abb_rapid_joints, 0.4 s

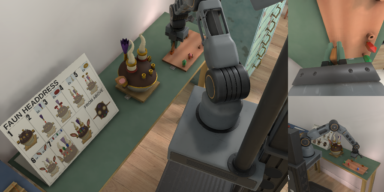R joints 55 58 84 0 39 -133, 358 -430 52, 0 0 -100, -98 20 0, 9. Torso joints 517. Base. Camera 32 754 1152, 24 -58 -78, -92 -38 0
MoveAbsJ [55.2,57.5,83.5,-0.3,39.0,-133.1], vmax, fine, tool0;
g_MoveTo 8.7;
Set_torso [517.2];
Set_base [0.0,0.0,0.0];

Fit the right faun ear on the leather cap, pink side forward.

MoveAbsJ [54.0,51.3,87.6,-0.4,41.1,-132.0], vmax, fine, tool0;
g_MoveTo 5.8;
